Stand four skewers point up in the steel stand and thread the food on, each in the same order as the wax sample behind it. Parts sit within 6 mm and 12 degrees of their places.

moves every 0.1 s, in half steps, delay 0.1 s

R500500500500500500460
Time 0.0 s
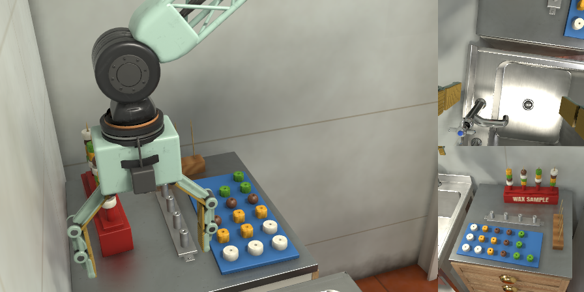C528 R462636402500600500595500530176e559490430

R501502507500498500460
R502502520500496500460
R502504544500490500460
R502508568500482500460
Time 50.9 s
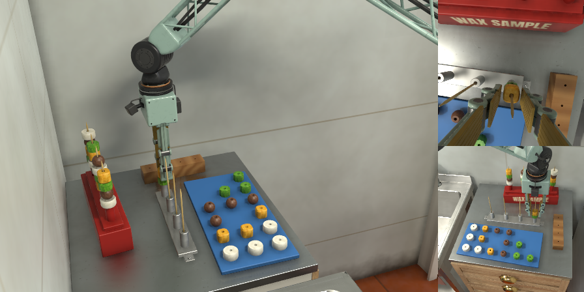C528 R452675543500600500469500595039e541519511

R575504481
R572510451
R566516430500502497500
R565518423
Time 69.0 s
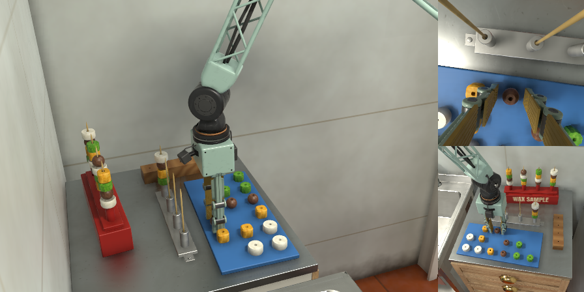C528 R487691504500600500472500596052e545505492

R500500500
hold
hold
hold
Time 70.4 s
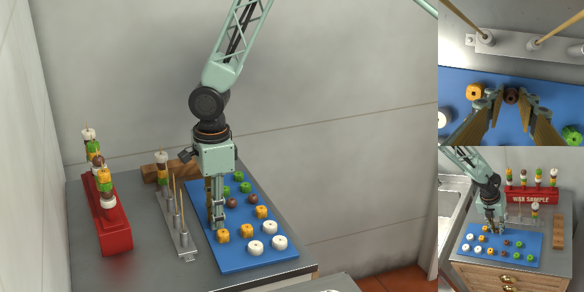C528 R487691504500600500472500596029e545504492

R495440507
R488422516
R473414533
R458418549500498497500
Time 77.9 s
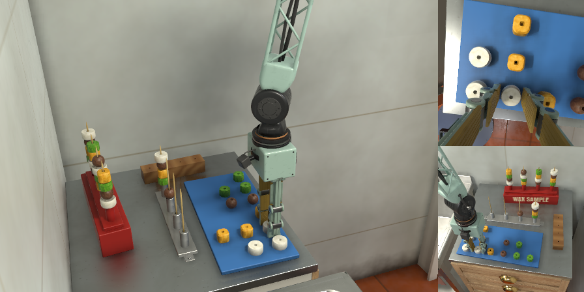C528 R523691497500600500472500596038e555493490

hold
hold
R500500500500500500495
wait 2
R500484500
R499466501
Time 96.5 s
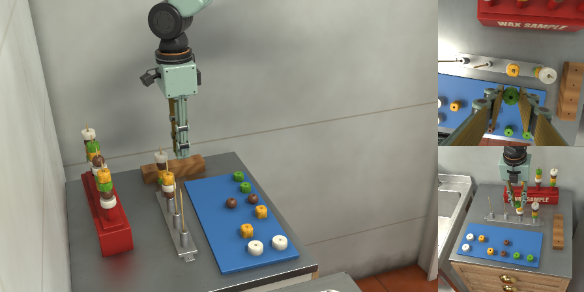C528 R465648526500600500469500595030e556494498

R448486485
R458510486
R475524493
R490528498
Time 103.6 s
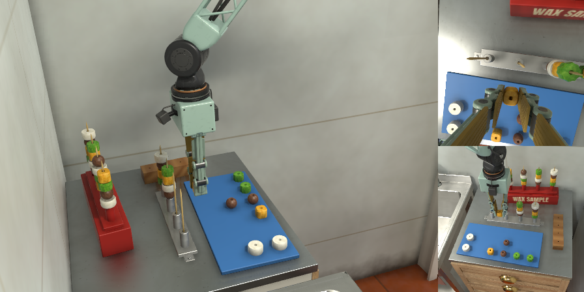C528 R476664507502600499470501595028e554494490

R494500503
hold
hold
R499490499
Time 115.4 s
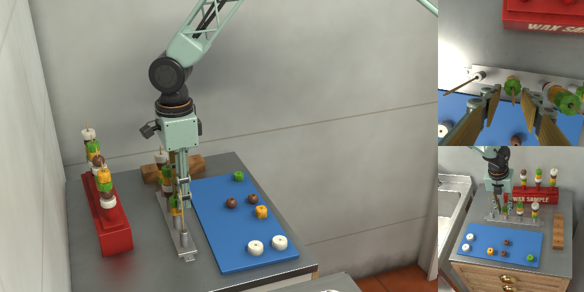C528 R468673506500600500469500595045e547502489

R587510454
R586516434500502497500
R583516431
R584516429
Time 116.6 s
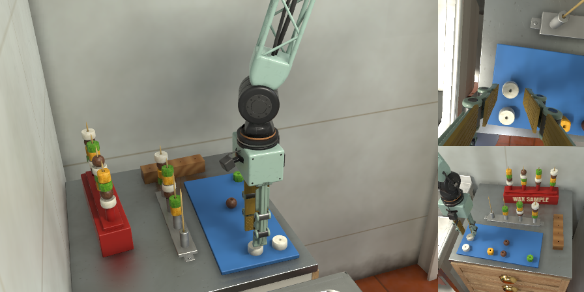C528 R512680477499600501473499596051e558487473

hold
R499510501
R500522500
R500536500
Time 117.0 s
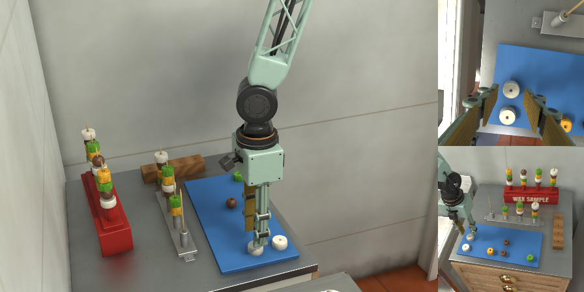C528 R512681477500600500473500596051e558488473

R500542500
R499538501
R499528501
R500514500
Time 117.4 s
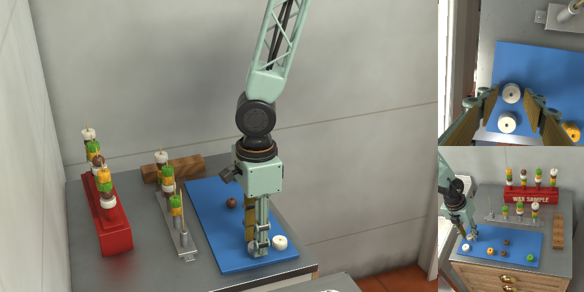C528 R512689477500600500473500596051e552494474

hold
hold
R500498500500500500481
hold
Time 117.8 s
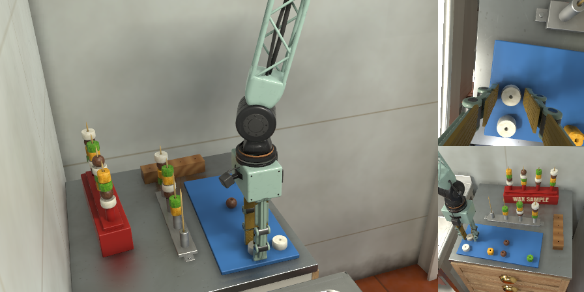C528 R512691477500600500473500596051e551495474

hold
hold
hold
hold
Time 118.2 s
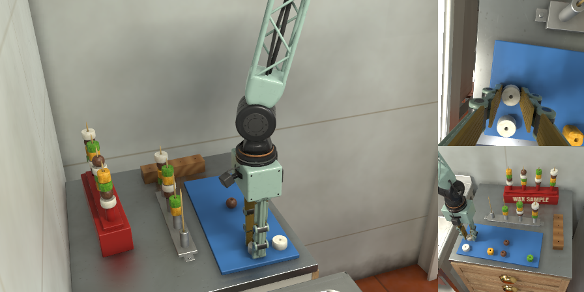C528 R512691477500600500473500596036e551495474

R500500500500500500495
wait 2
R500486500
R499470501
R491442508
R478426517
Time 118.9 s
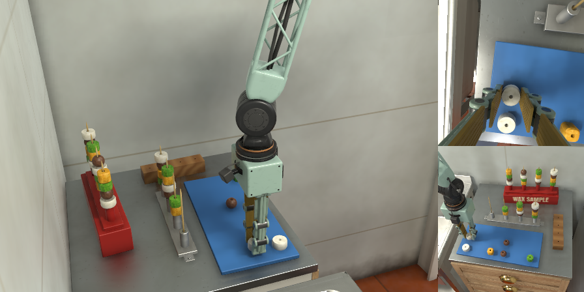C528 R512687477500600500473500596036e553493474

R457430536500498497500
R435450553
R419466565
R416470568500498500500
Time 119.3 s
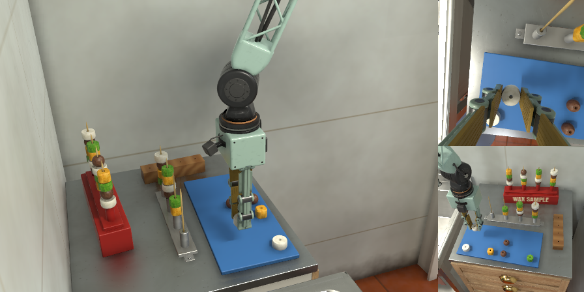C528 R501674485501600500472501596036e559486477

R416472568
R417474569503498503500
R420474567
R427476560503498503500
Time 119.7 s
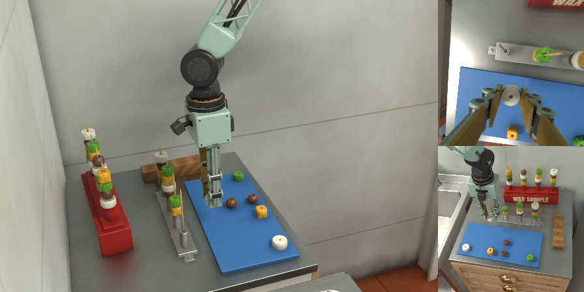C528 R484667499502600499471502596036e556491485

R447484545
R464490529
R484496515
hold
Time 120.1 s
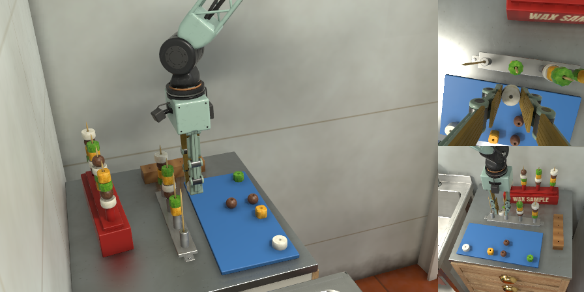C528 R474664508502600499470501595036e553495490

hold
R501500499501500501500
hold
R500500500
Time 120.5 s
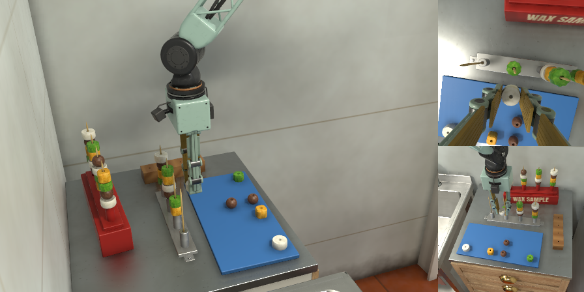C528 R473664508500600500470500595036e553495490

R497498500
R497490500
R496476498
R494450497
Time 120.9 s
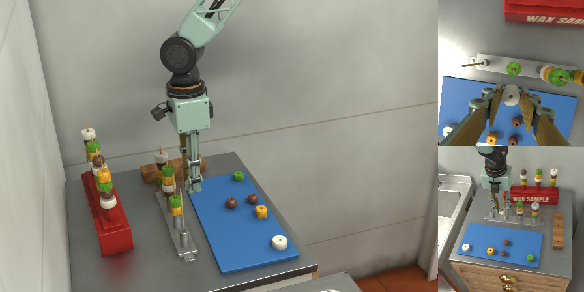C528 R473663508500600500470500595036e554494489

R489430497
R485422495
R478432493
R462456488
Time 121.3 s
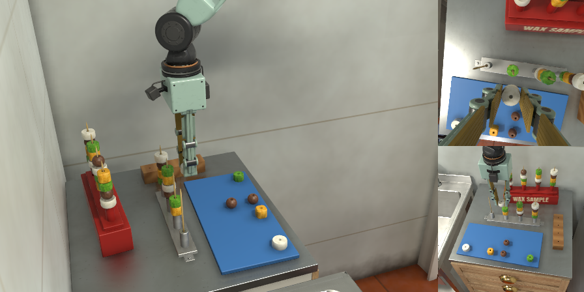C528 R471648507500600500470499595036e559489488

R451482485
R457510488
R474524492
R489530497
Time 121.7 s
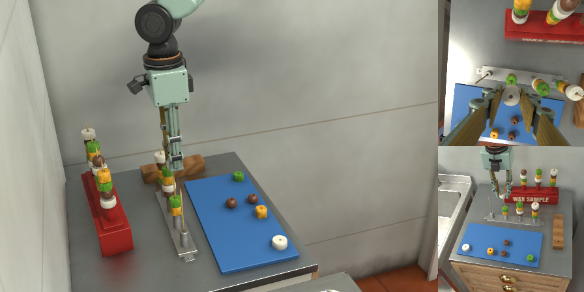C528 R462645504502600500470500595036e556491486

R497536500
R501548501
R501564501
R500574500
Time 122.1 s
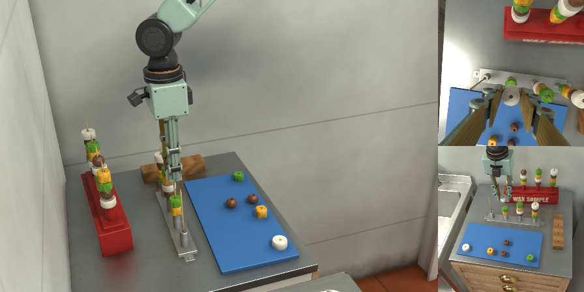C528 R462654504501600500470500595036e552495486

R500568500
R501550499
R500530500500500503511
hold
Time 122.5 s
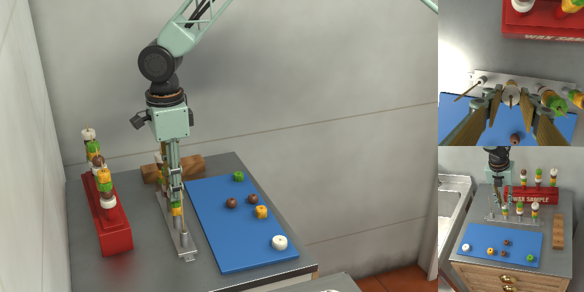C528 R462667504501600500470500595036e546502487

R500502500
hold
hold
hold
R511500503
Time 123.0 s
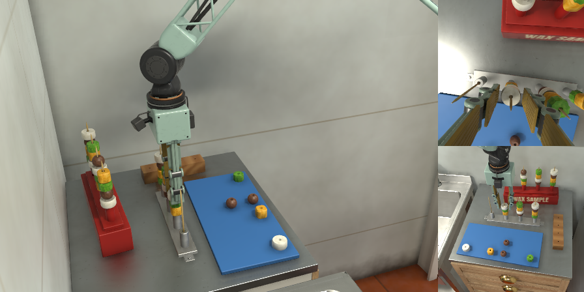C528 R462668504500600500470500595047e546502488

R524500508
R549500518
R568502525500500500505
R582512534
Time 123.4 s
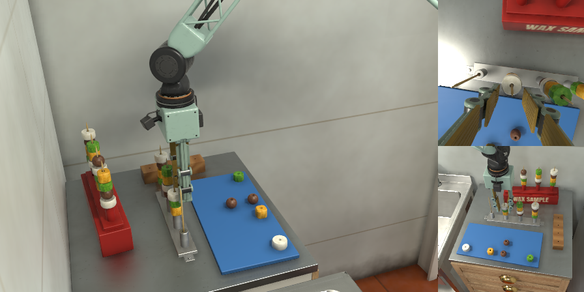C528 R469668507500600500470500595047e549500489

R581524542
R580534549500502497500
R578538551500504497500
R573538548
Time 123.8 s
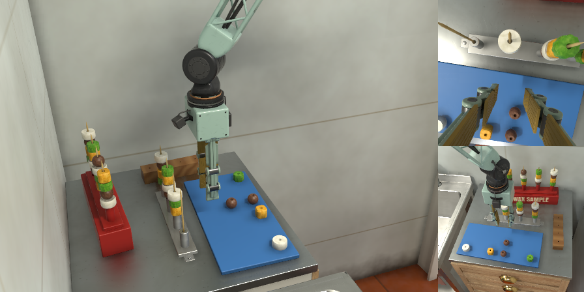C528 R486673516499600500471500596052e555495495

R563534543500502497500
R547524531
R527514518
R512506508
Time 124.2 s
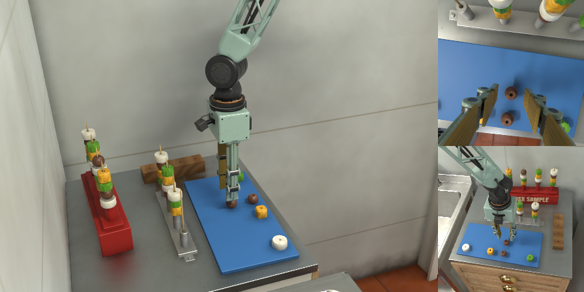C528 R497680524499600499472500596052e557495503

R504502502
hold
hold
R500510500
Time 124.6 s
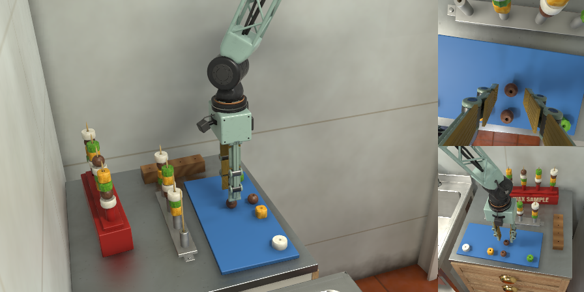C528 R498680525500600500472500596052e557495504

R500522500
R499536501
R499542501
R500538500
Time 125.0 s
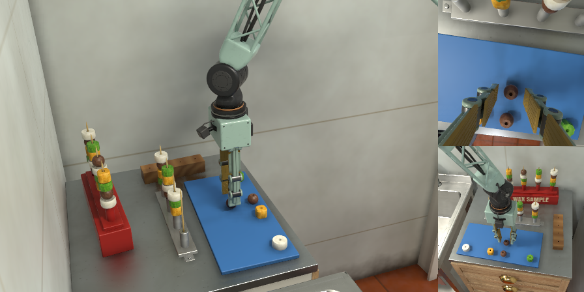C528 R498686525500600500472500596052e554498505

R501528499
R500514500
hold
hold
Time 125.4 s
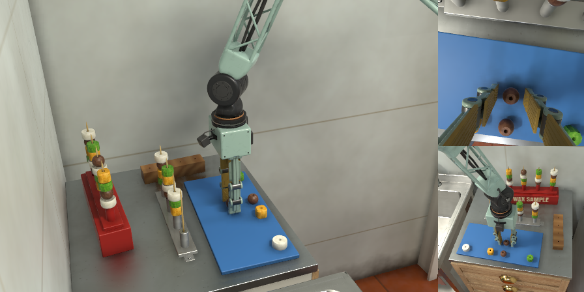C528 R498691525500600500472500596052e551502506

R501498499500502500474
hold
hold
hold
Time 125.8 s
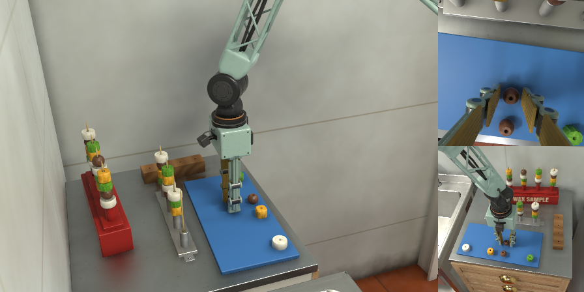C528 R498691525500600500473500596036e551502506

hold
hold
hold
R500500500500500500496
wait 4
R500488500
R500474500
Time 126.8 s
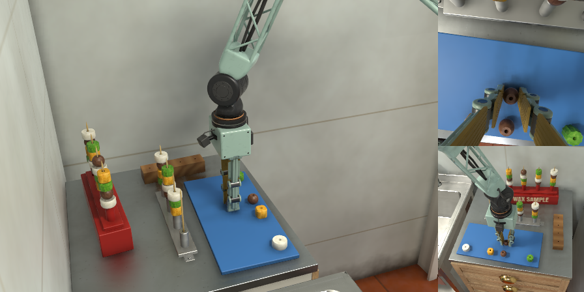C528 R498691525500600500473500596029e551502506

R494450497
R485432492
R466426477500498497500
R447434465
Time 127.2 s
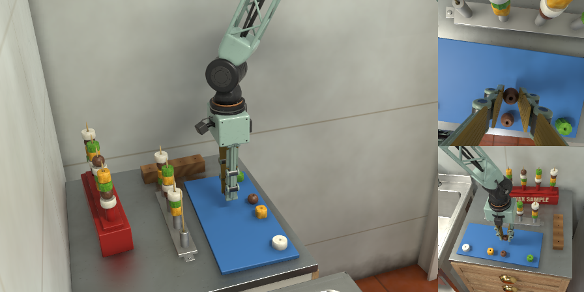C528 R496679523499600500473500596029e556496503

R432450454500496497500
R425458452
R427464452
R436468456499498501500
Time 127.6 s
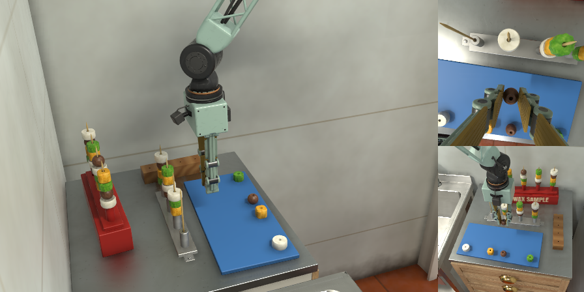C528 R482668514502600501471500596029e556494495

R453478469
R471486480498498504500
R486494491
hold
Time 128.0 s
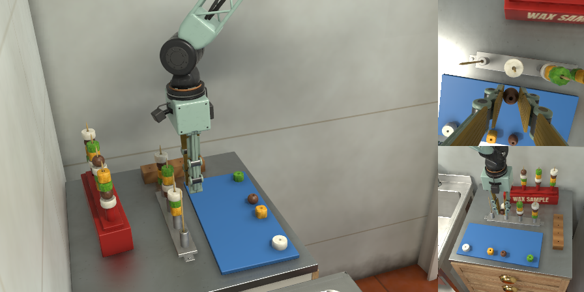C528 R473664508501600501470500595029e553495490

hold
hold
R497490500
R494476500
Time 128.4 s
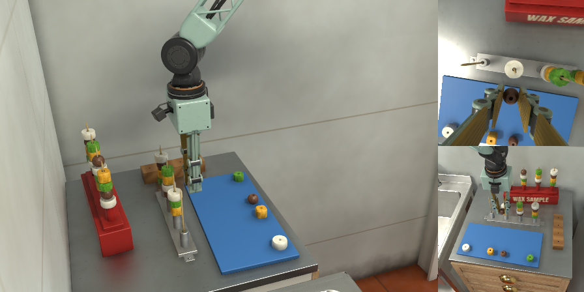C528 R473664508500600500470500595029e554494490

R492450497
R488430495
R482422495
R478432493
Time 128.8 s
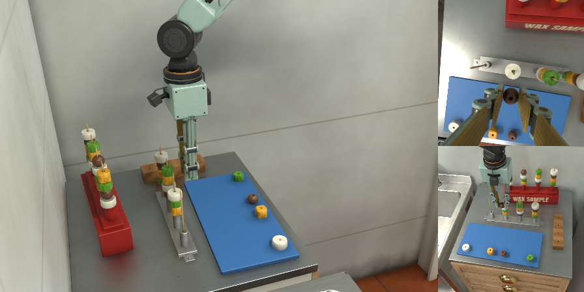C528 R471652507499600500470500595029e557490488

R462456488
R451480485
R457510488
R475526493
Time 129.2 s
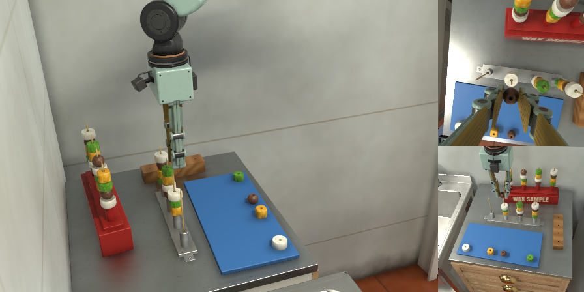C528 R463644505501600500470500595029e558489486

R489530497
R497530500
R501536499
R503548500
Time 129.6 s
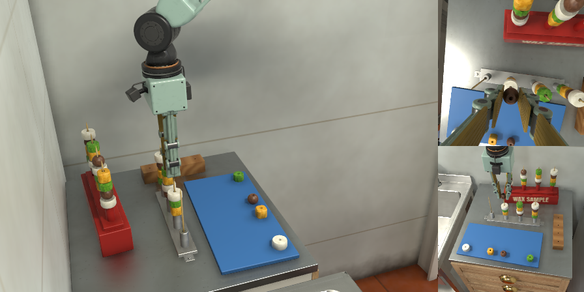C528 R461650504500600500470500595029e553494486

R500554500
R499552501
R500536500
R501524501500500500511
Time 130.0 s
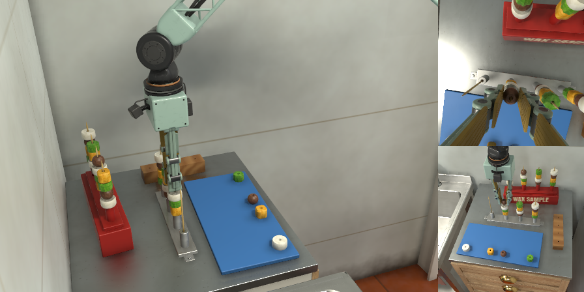C528 R461661504501600500470500595029e549499487

hold
R500502500
hold
hold
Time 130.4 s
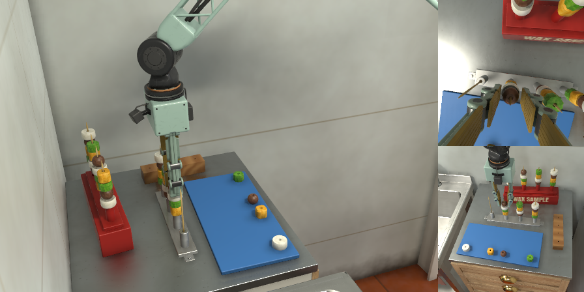C528 R461663504501600500470500595041e548500487

hold
R514500504
R531500507500500500511
R559500512
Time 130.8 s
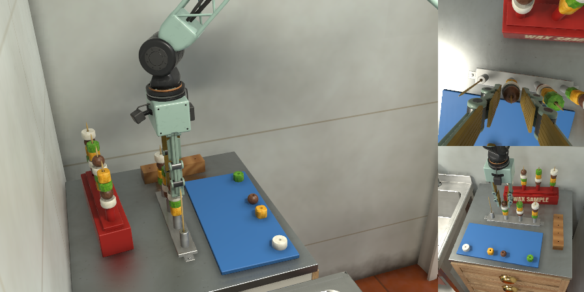C528 R463663504501600500470500595041e548500487

R582502510
R595512489
R598522468500502500500
R596530454
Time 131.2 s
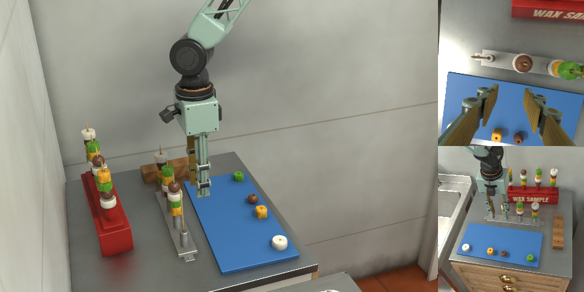C528 R480665504499600500470500595052e556492488

R596530451
R595530450499502496500
R595532450
R593532454499502496500
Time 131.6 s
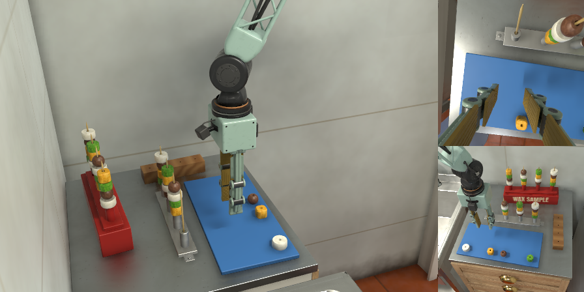C528 R501671494498600500471499596052e561486484

R593530454
R590530454
R583528458
R563522468499502496500
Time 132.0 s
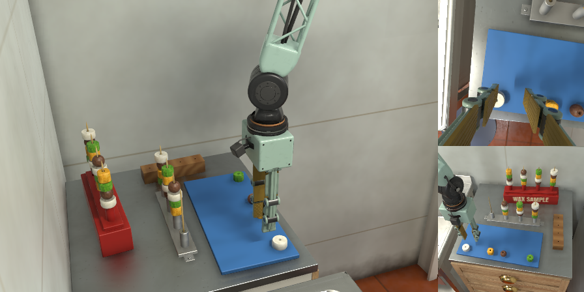C528 R520678485499600501472499596052e563483479

R538512479
R516506491
hold
hold
